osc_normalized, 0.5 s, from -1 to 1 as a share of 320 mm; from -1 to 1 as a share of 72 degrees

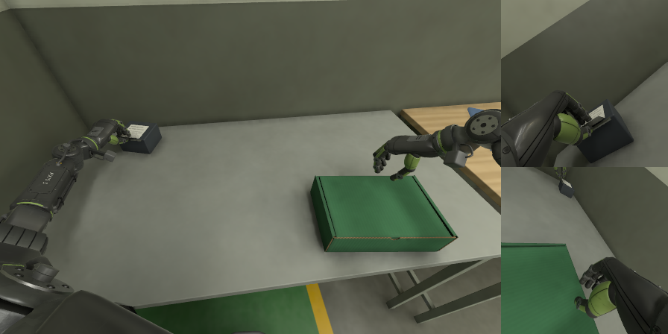R 612 -170 154, 1 2 -100, 46 89 2, 24, tips 15 27 124, 21 67 125, 4 66 125, -13 68 122, -28 69 109. L 536 684 96, 63 14 -76, -74 -17 -65, 5, tips 15 -36 125, 21 -54 126, 4 -58 126, -12 -52 121, -27 -58 110. Base. Head 21 46. Camera 98 31 597, 65 25 -72, 36 -93 0

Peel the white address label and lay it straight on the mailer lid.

[0.000, 0.000, 0.000, 0.000, 0.000, 0.000, 0.50, 0.000, 0.000, 0.000, 0.000, 0.000, 0.000, 0.000, 0.000, 0.000, 0.000, 0.000, 0.000, 0.000, 0.000, 0.000, -0.008, -0.001, 0.014, 0.000, 0.000, 0.000, 1.00, 0.004, -0.026, -0.008, -0.003, 0.019, -0.005, 0.000, 0.008, -0.003, 0.000, 0.014, 0.003, 0.001, 0.019, 0.000, 0.000, 0.000, 0.000, 0.000, 0.000]
